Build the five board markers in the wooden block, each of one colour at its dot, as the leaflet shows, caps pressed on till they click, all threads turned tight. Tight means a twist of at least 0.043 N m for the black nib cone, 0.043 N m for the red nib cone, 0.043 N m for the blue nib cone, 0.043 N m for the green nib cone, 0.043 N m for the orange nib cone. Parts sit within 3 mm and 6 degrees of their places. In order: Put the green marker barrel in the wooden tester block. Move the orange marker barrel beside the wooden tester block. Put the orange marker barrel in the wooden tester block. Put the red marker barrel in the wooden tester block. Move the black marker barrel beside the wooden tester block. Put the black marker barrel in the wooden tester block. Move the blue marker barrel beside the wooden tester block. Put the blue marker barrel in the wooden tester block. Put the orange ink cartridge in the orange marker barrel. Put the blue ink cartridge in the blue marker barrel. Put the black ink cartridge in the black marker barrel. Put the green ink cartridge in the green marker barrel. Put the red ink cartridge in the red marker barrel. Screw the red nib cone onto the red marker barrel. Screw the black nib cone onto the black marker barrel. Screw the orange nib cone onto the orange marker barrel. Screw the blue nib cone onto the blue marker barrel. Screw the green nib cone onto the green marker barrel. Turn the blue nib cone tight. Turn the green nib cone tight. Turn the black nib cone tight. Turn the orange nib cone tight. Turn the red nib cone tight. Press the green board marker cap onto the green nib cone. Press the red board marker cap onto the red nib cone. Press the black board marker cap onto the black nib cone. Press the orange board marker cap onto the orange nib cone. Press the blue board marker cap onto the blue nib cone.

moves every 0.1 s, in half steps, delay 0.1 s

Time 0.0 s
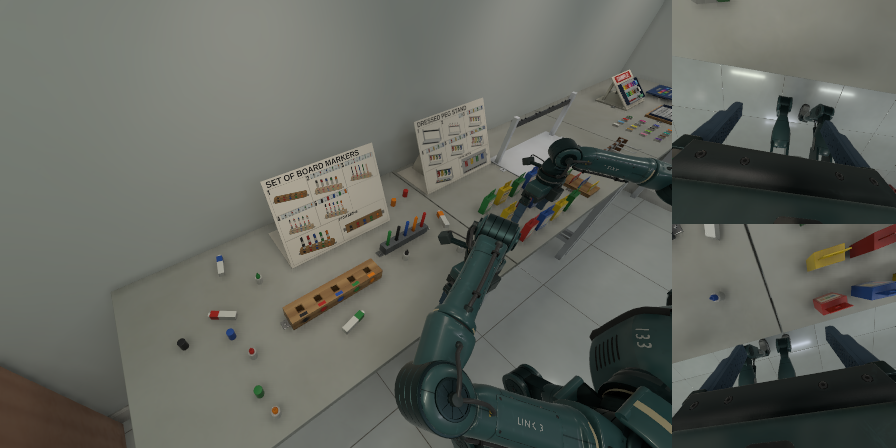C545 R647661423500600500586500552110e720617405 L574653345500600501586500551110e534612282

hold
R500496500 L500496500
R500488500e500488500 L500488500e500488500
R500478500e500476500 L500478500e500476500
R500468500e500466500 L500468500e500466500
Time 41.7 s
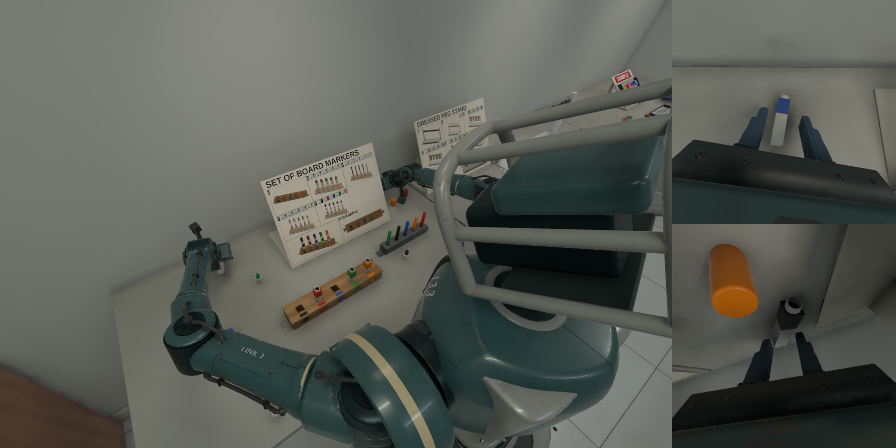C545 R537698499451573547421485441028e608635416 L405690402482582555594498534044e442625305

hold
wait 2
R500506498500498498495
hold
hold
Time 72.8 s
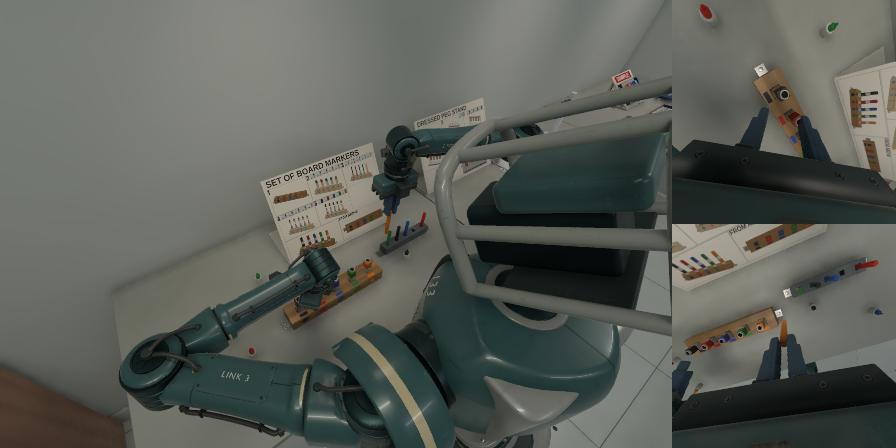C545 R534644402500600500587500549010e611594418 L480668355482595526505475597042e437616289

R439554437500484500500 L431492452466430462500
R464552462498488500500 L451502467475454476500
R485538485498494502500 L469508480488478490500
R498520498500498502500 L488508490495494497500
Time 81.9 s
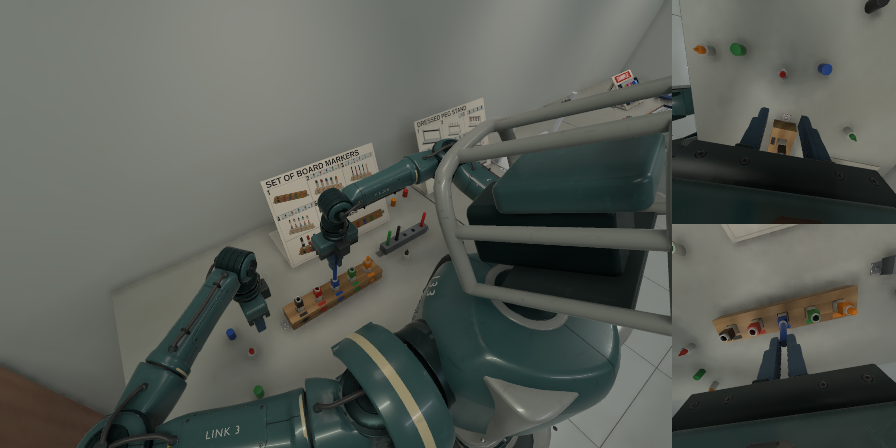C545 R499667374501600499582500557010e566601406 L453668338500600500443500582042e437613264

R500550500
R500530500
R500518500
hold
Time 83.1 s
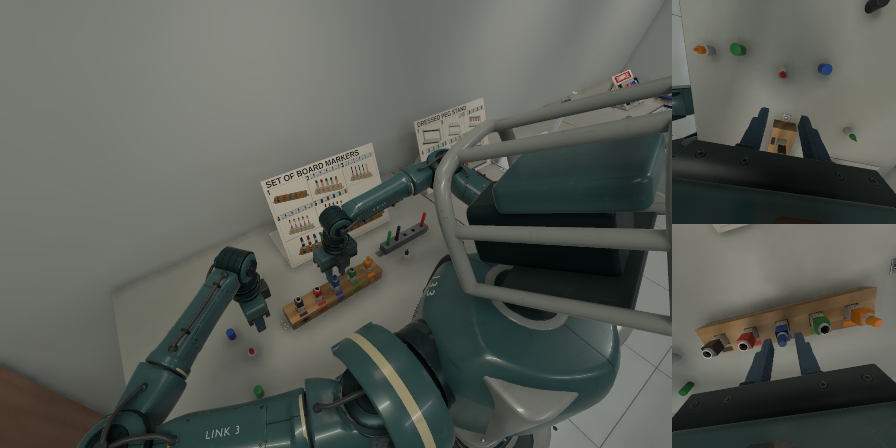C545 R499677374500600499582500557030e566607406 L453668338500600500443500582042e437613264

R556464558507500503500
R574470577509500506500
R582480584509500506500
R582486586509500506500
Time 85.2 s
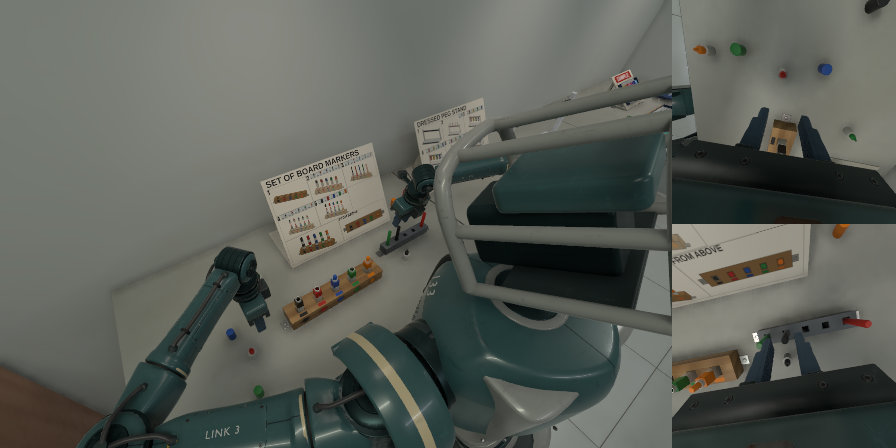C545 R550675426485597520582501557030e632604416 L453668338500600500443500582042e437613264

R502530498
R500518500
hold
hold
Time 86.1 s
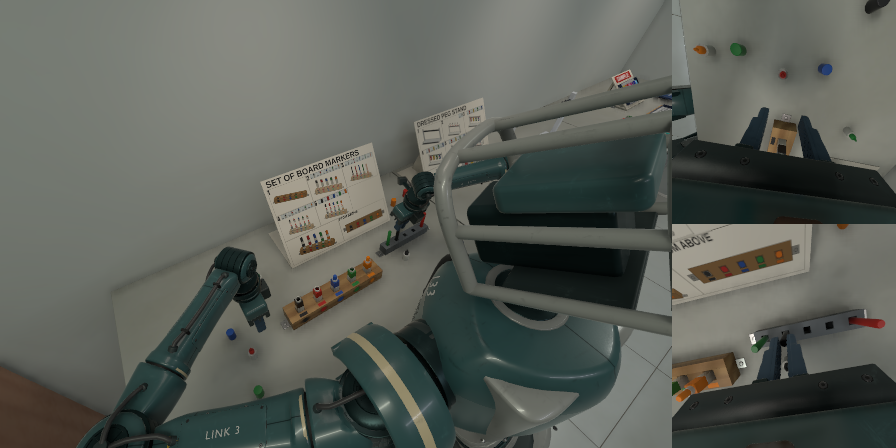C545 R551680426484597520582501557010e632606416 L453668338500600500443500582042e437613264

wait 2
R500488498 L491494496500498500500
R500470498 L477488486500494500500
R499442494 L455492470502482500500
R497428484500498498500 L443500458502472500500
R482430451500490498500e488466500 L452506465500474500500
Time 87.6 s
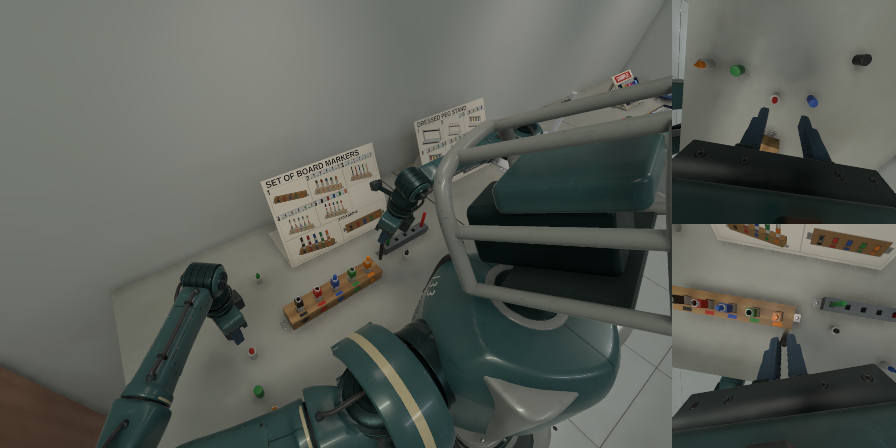C545 R529655388481598511551501586010e606592417 L441668329500600501428499569042e440613253

R402486415500460502500e386488470
R397488423500462502500e391494463
R390490430501460504500e396502457
R384492439499460504500
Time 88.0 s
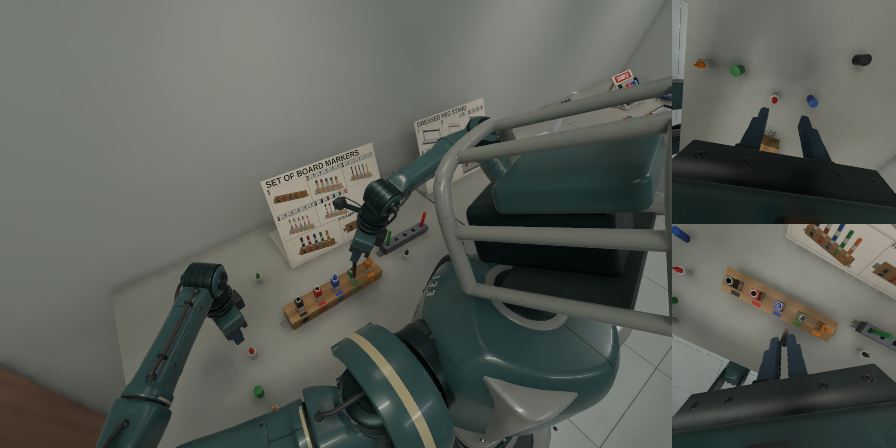C545 R509652370479598505525501597010e581590411 L441668329500600501428499569042e440613253

R382496450499462504500
R384504462501468506500
R393510472501476506500
R428516488501488504500
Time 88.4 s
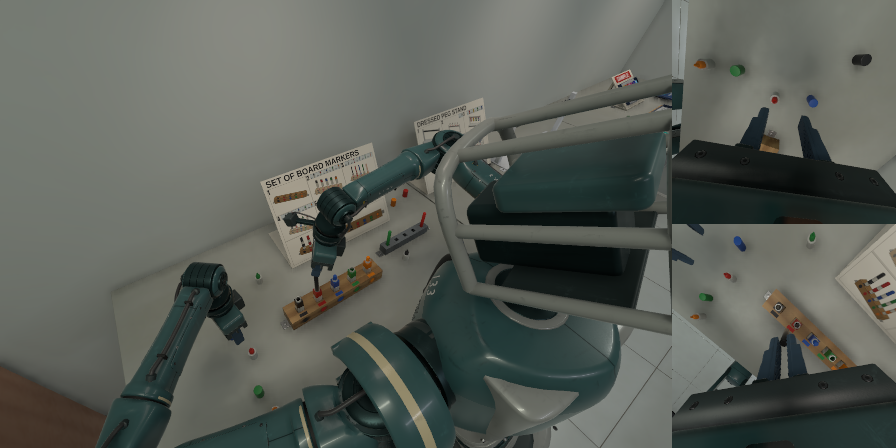C545 R484652358476597498497501600010e561593400 L441668329500600501428499569042e440612253

R461520498
R487514505500500502500
hold
hold
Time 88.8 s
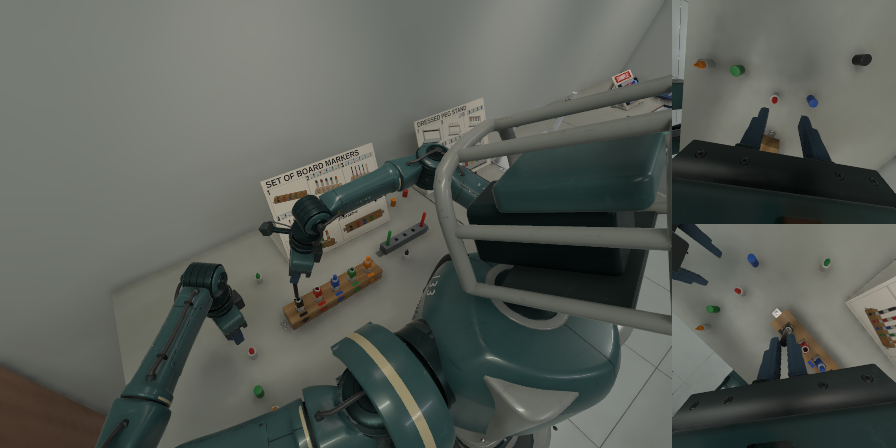C545 R474655356475597497491501600010e554597395 L441668330500600501428499569042e440612253

hold
R498506502
R499512504
R499518504
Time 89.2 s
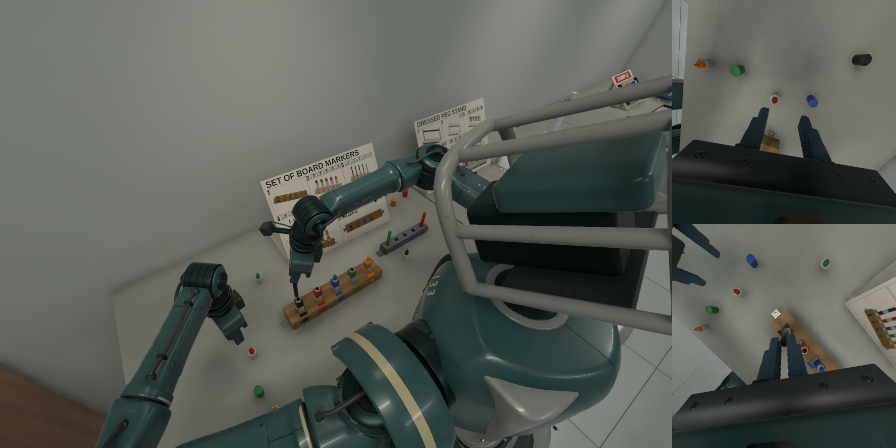C545 R474656356475597497491501600010e554597395 L441668329500600501428499569042e440612253

R500522502
R500530500
R500540500
R502570502
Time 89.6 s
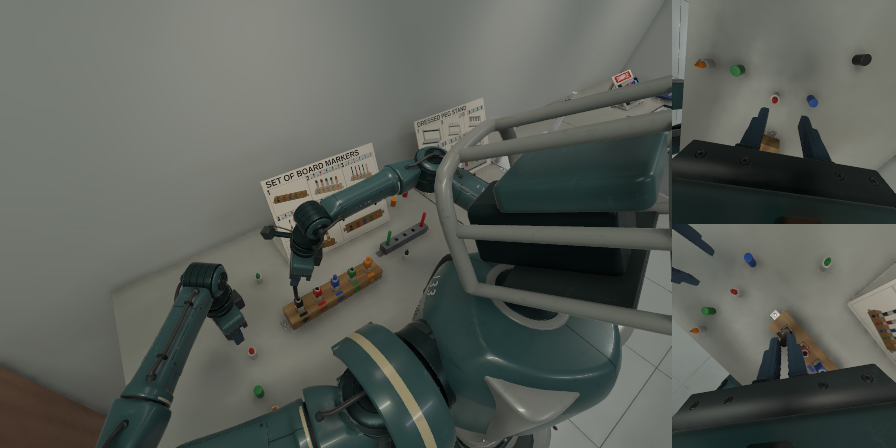C545 R473659357474596497492501600011e554599395 L441668329499600501428499569042e440612253

R502592500
R504592501
R504580499
R504562499
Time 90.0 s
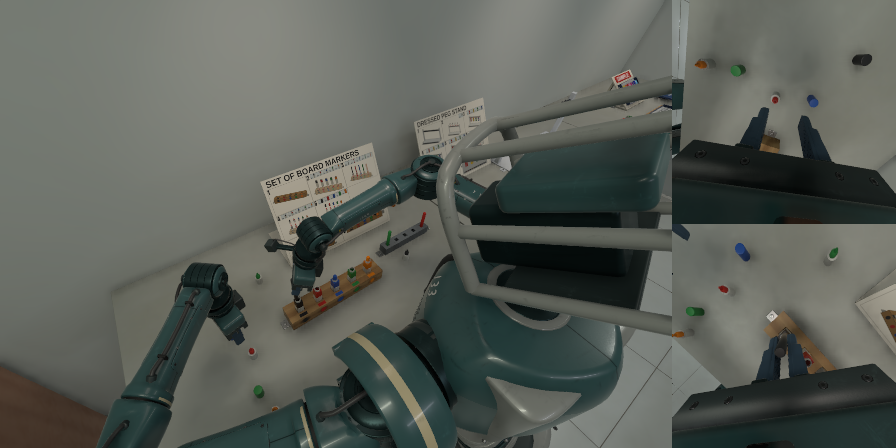C545 R473671357473596497492501600011e553605396 L441668329499600501428499569042e440612253

R504544501
R504528499
hold
R504526499499498494500
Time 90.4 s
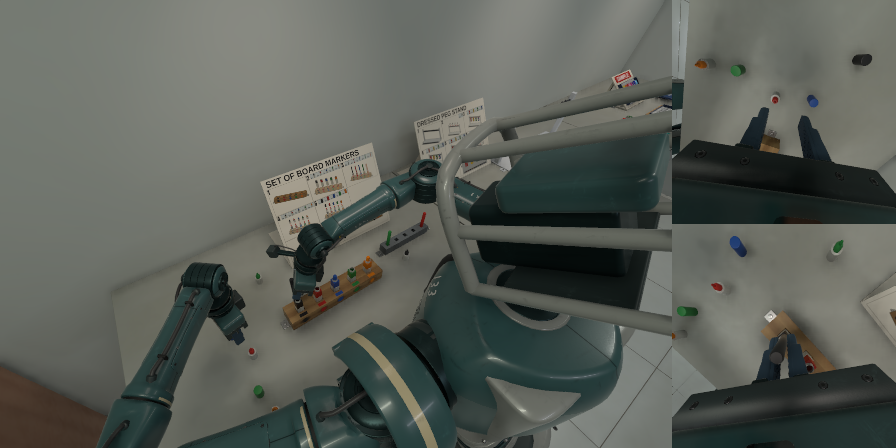C545 R473675357472596497492501600011e553608395 L441668329499600501428499569042e440612253

hold
hold
R504496499
R509466504499502494500
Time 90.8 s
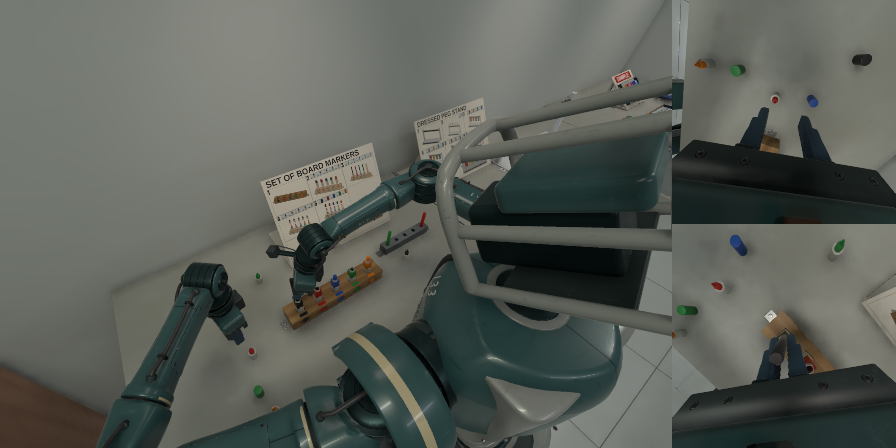C545 R473675357473596496491501600010e553608396 L441668329499600501428499569042e440612253

R527440523500506498500
R554434544500512498500
R576450566500522498500
R591470580499530496500
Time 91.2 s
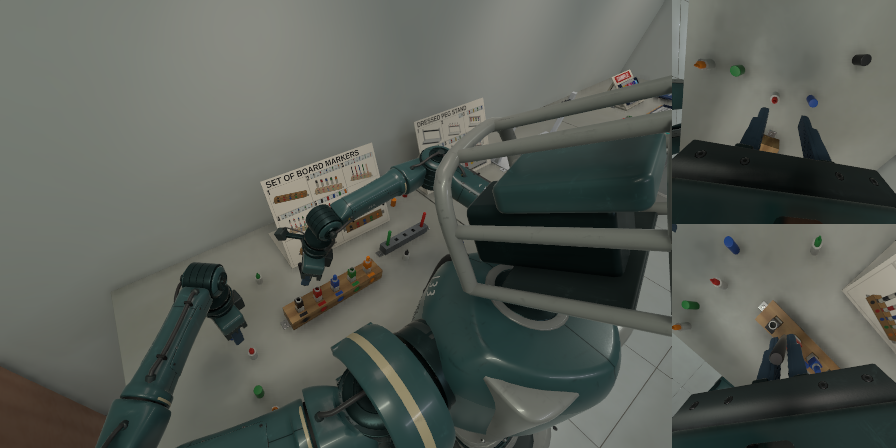C545 R481664363475597498497502600010e558602400 L441668329500600501428499569042e440612253

R598484585501534496500e594472555
R603490588501536496500e601476549 L500500500
R603496588500538498500e606484542
R601504586500538498500e609492536
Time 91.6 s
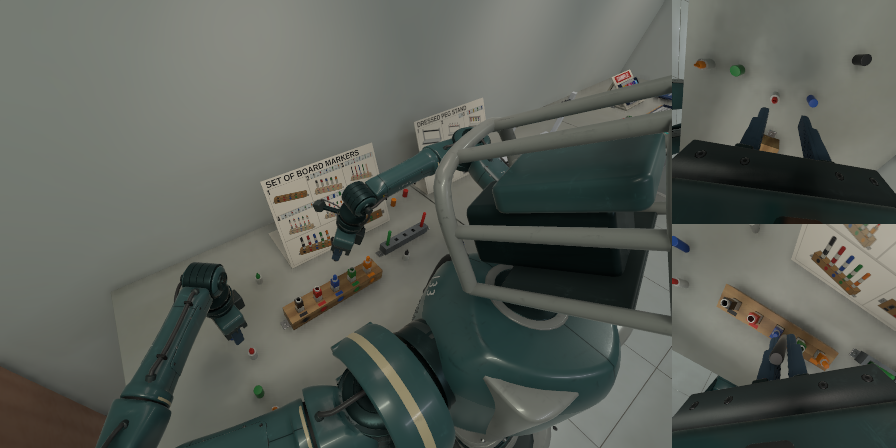C545 R502661381477597504522501598010e579596412 L441668329500600501428499569042e440612253

R601508586500536498500
R601510586502536498500
R601514588502538500500
R599520586502536502500
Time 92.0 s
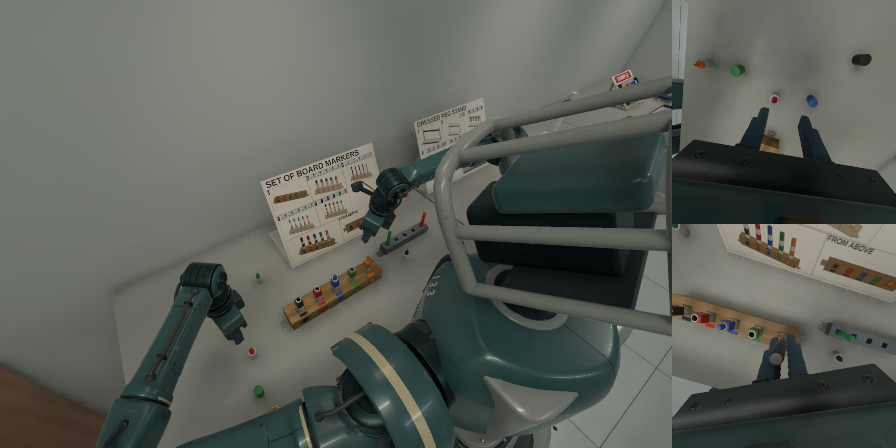C545 R523662399480597510548501588010e602596418 L441668330500600501428499569042e440612253

R596526583502536502500e607514495
R598532585502536502500e604516488
R594538581503536504500
R591550578503534504500
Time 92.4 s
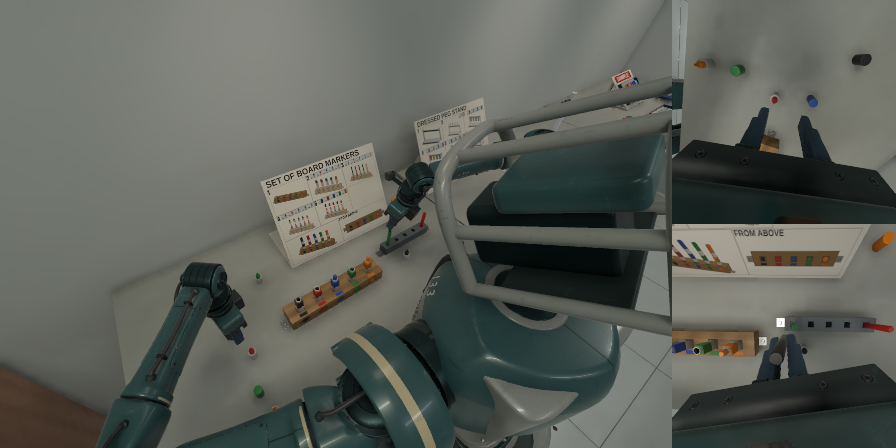C545 R544668418481597517569501572010e626599417 L441668330500600501428499569042e440613253

R576564564502528502500
R559574552502520502500
R532564530502512502500
R514544511
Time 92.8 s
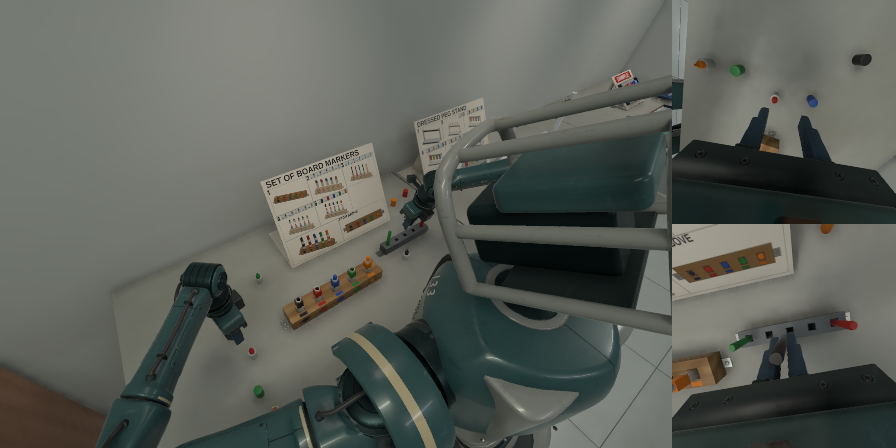C545 R559682430483596522581501558010e640606413 L441668329500600501428499569042e440612253

R502520502
hold
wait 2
R500502500
R498506498
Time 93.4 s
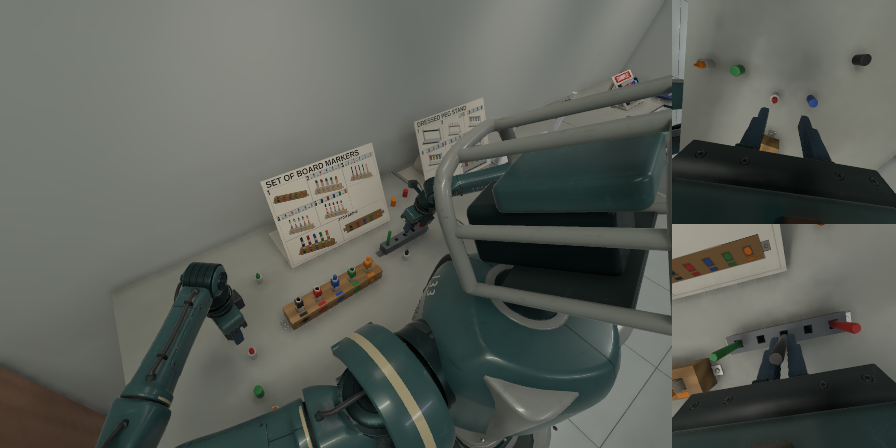C545 R560686431483596522582501557010e641609413 L441668330500600501428499569042e440612253

R498510498
R500512498
R500512500
R500512500
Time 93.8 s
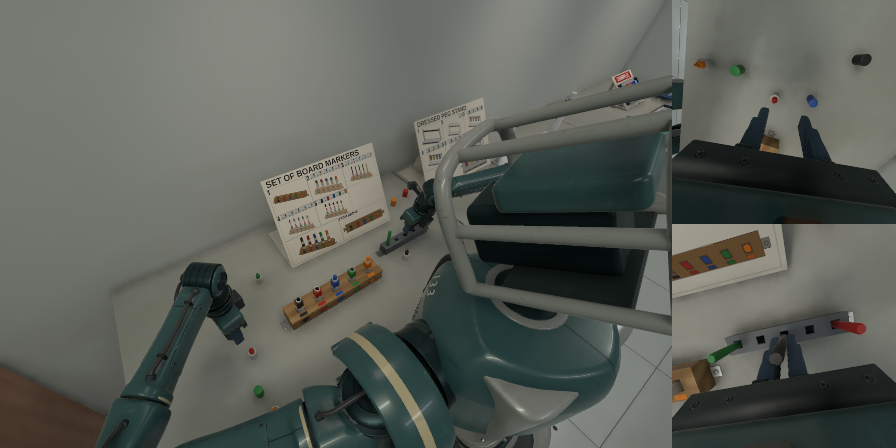C545 R560687430483596522582501557010e640609413 L441668330500600501428499569042e440612253

R500512500
R500512500
R500512500
R502516498
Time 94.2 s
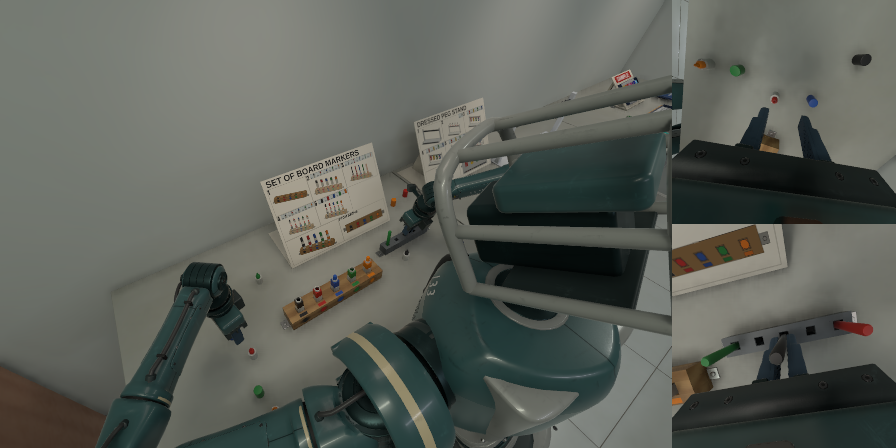C545 R559690431483596523582501557010e640610413 L441668329500600501428499569042e440612253

R500498500500500500500
R502492498
hold
R502500500498500498500
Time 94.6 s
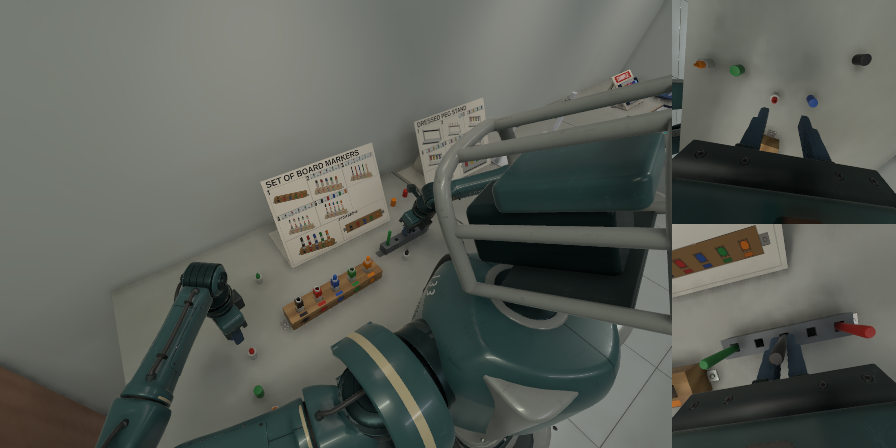C545 R559690431483596523582501557010e640610413 L441668330500600501428499569042e440612253

R502500500498500498500
hold
R502502498
hold
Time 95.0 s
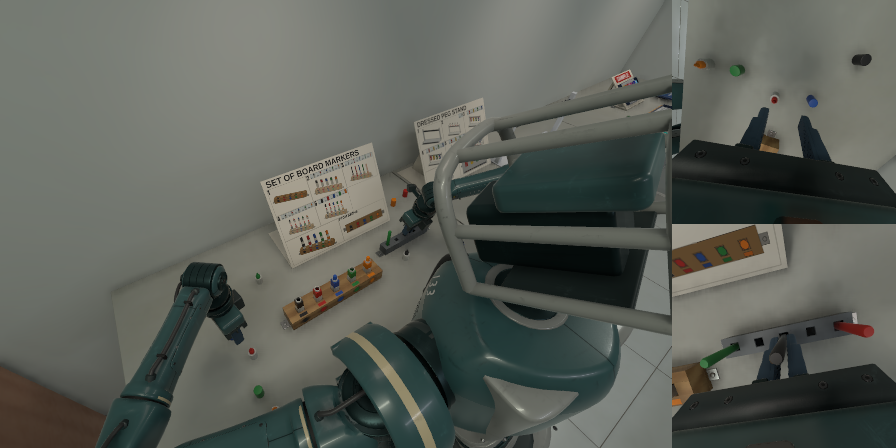C545 R559690431483596523582501557010e640610413 L441668330500600501428499569042e440612253

R502504498
R502506498
hold
hold
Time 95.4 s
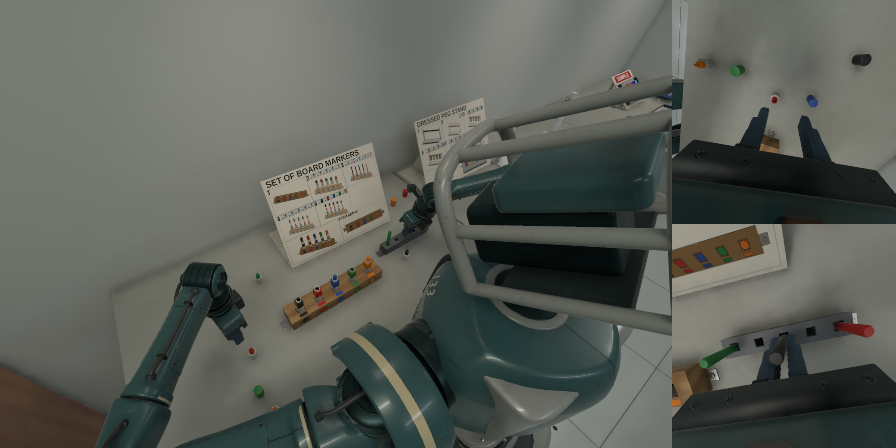C545 R559690431483596523582501557010e640610413 L441668329500600501428499569042e440612253

hold
R502506498
R500508500
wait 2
R500502498
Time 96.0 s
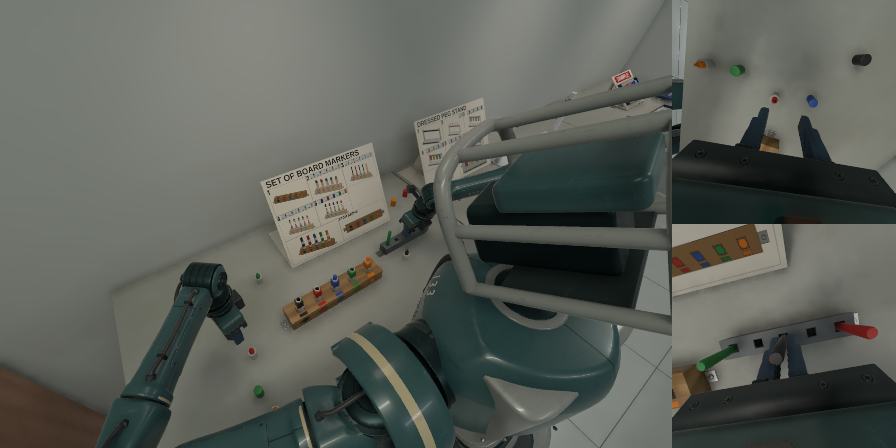C545 R559691431483596523582501557010e639611413 L441668330500600501428499569042e440612253

R500504500
R500506500
R500506500
R500504500
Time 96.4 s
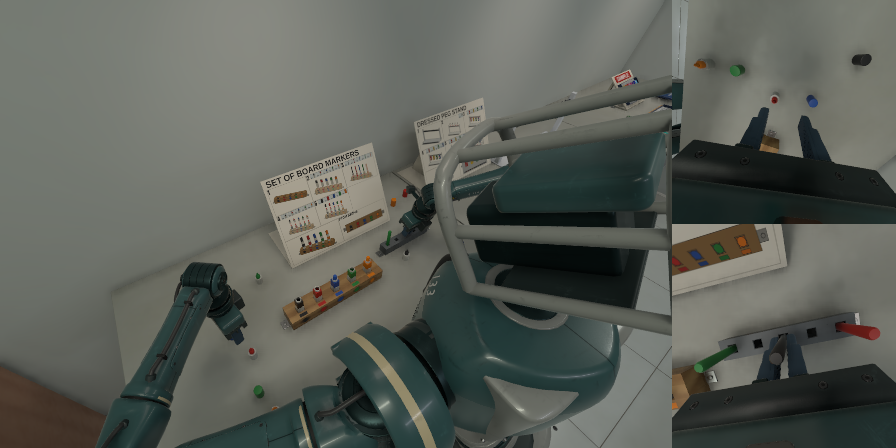C545 R559692431483596522582501557010e639611414 L441668330500600501428499569042e440612253

R500504500
R500504500
R500504500
R500504500
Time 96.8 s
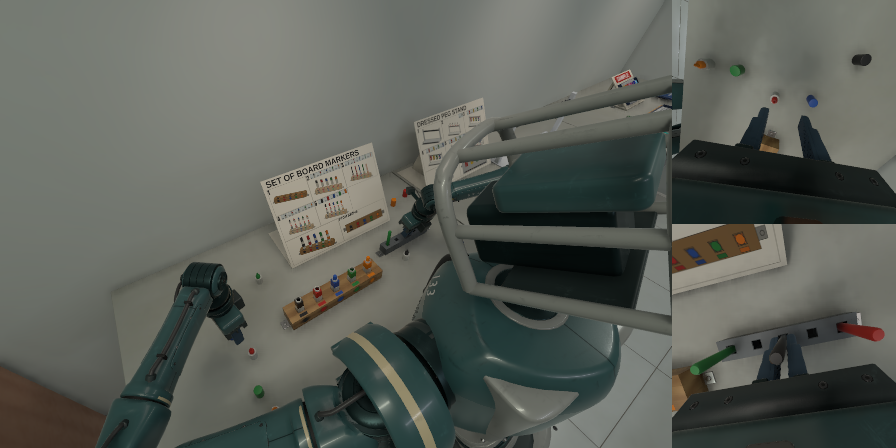C545 R559693431483596522582501557010e639611414 L441668330500600501428499569042e440612253

R500504500
R500504500
R500504500
R500506500
R500508500
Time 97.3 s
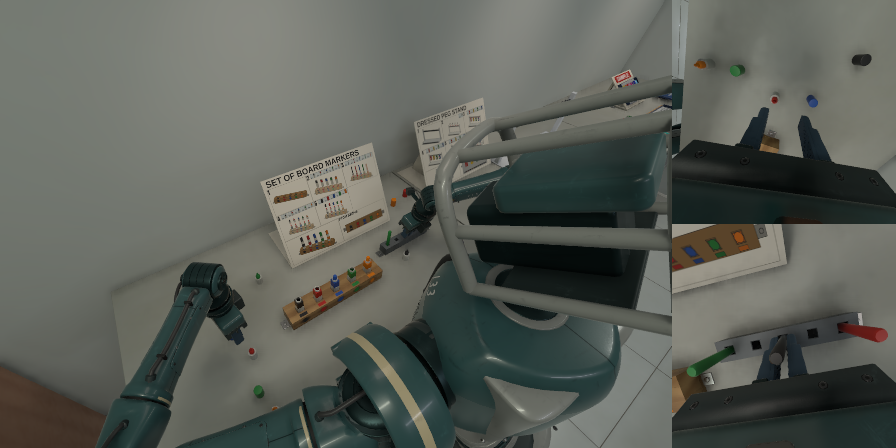C545 R559693431483596523582501557010e639612414 L441668329500600501428499569042e440612253

R500508500500500498500
R500506500
R502506500
R502504500500500498500
hold
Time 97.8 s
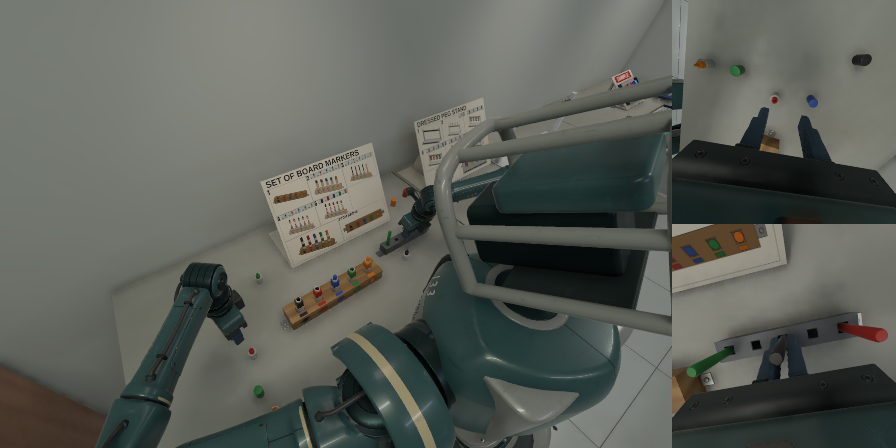C545 R559693431484596523582500557010e638612414 L441668329500600501428499569042e440612253

R500500500500500500500
hold
hold
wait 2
R500500500500500500514
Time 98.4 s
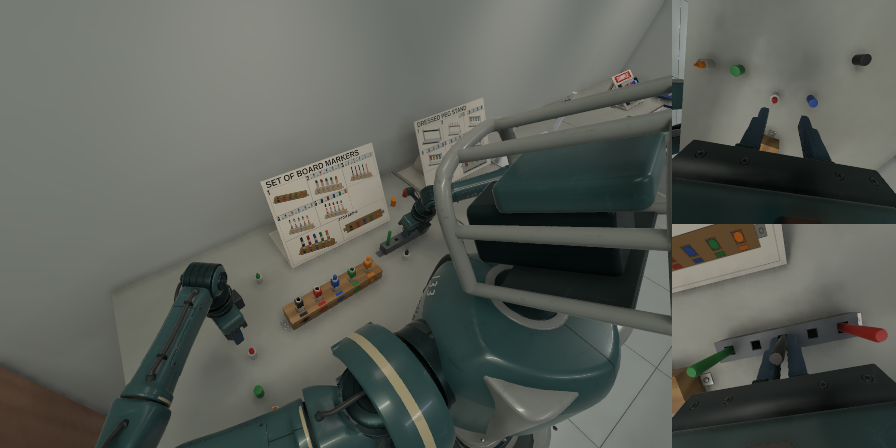C545 R559693431484596523582500557010e638612414 L441668330500600501428499569042e440612253

hold
hold
hold
hold
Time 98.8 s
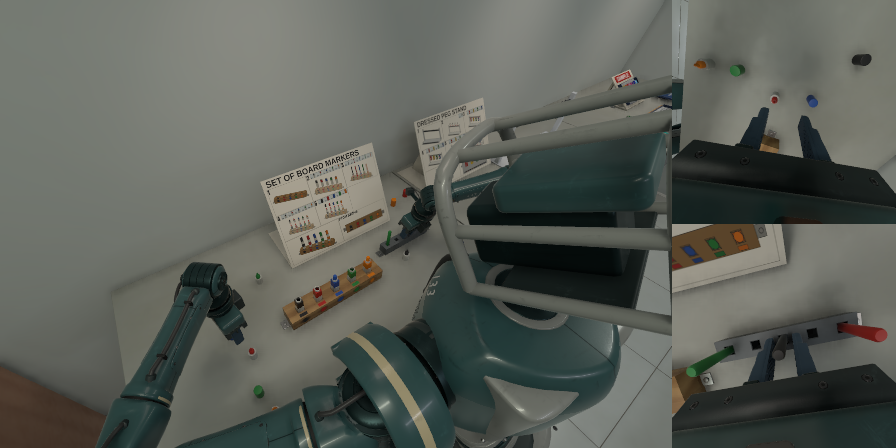C545 R559693431484596523582500557024e638612414 L441668330500600501428499569042e440612253

hold
R500496500
R498484502498500500500
R498468502
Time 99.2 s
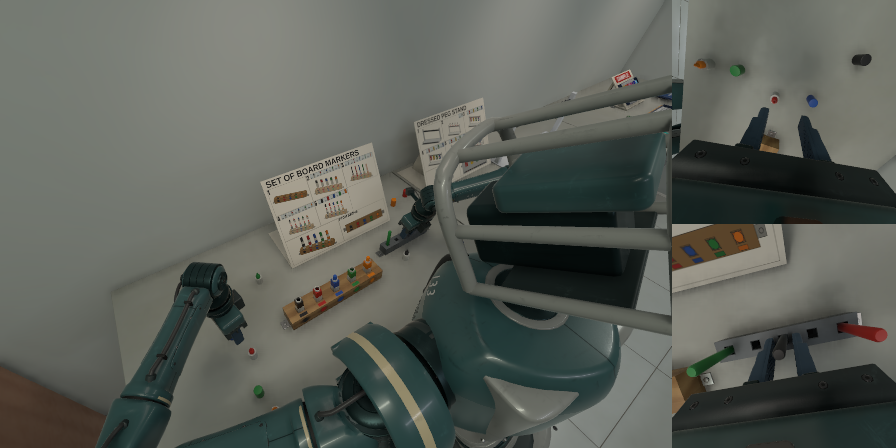C545 R559693431484596523582500557024e638612414 L441668330500600501428499569042e440612253

R499454504498500498500
R498450502495500497500
R498458502
R498470502498500498500
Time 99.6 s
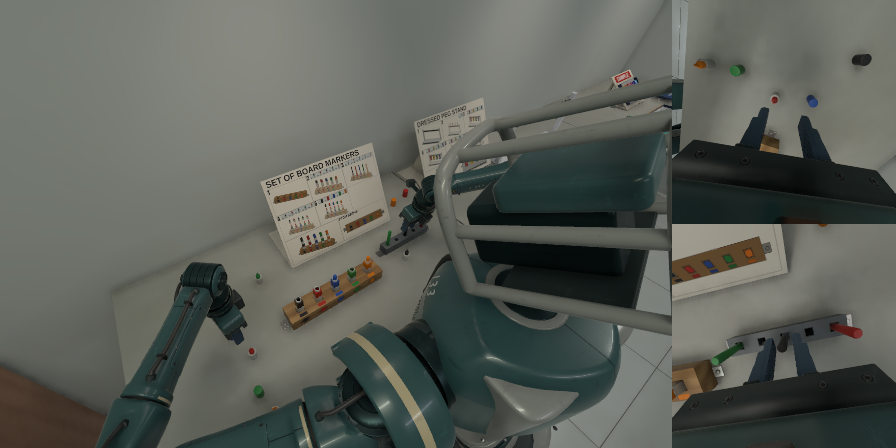C545 R559685432484597520582501558024e639609413 L441668329500600501428499569042e440612253

R500486502
hold
R500500500
hold
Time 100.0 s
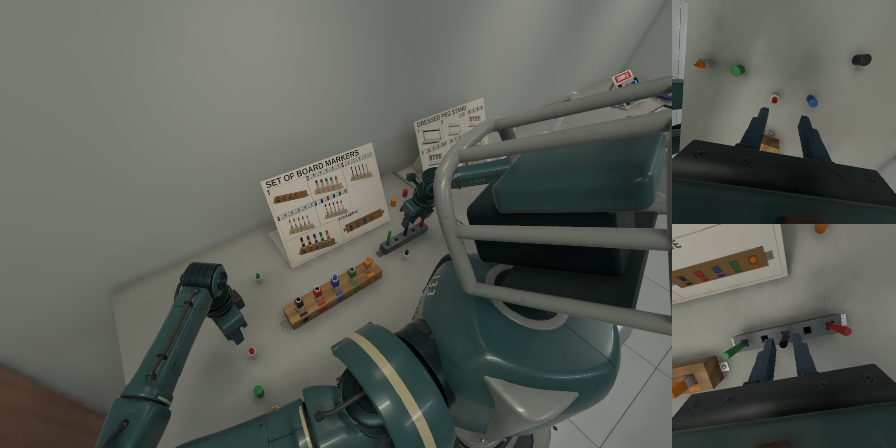C545 R559681432485597519582501557024e640607413 L441668330500600501428499569042e440612253

R500500500500500500483
R498500502
hold
hold
hold
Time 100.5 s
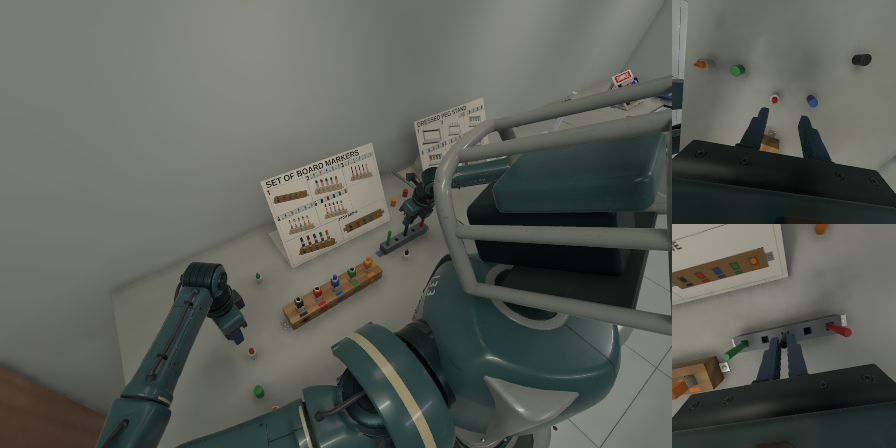C545 R559681432485597519582501557010e640607413 L441668330500600501428499569042e440612253

hold
R500484500
R500464500
R498440500
R493424495500498500500
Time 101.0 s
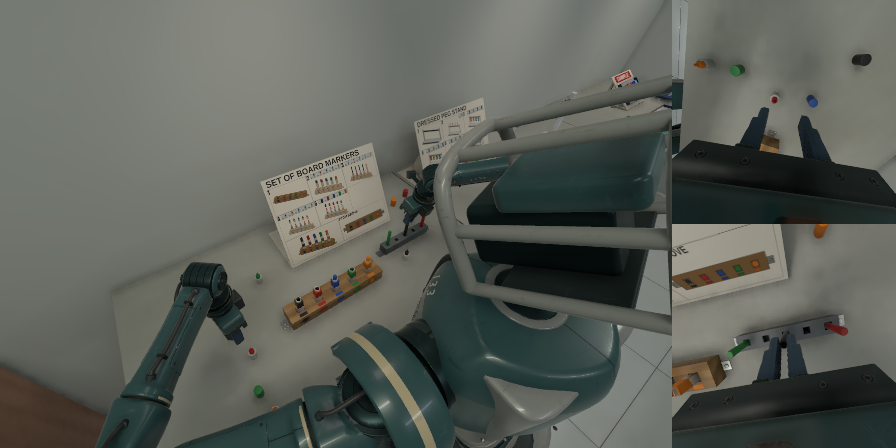C545 R559677432485597519582501558010e640606413 L441668330500600501428499569042e440612253

R473416477500492498500e482464503
R451418457500484498500e461458510
R431426438500474498500e442456514
R420440426497468496500
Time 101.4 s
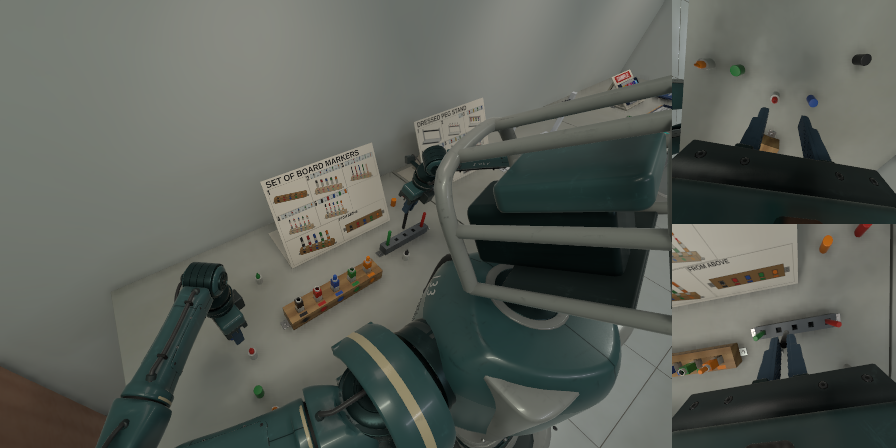C545 R553660428484597519578501562010e637599413 L441668329500600501428499569042e440613253

R411452420497466496500
R408460418498464498500
R406466417500464500500
R406472417500464500500
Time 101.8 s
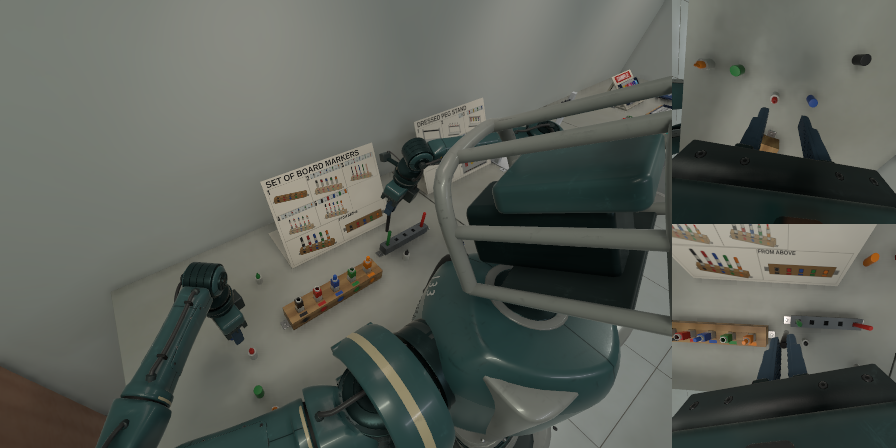C545 R535649411483598513561500579010e619592417 L441668330500600501428499569042e440613253

R408476416498466500500e400476491
R408478416498466500500
R406482415500464502500
R404486415500464502500
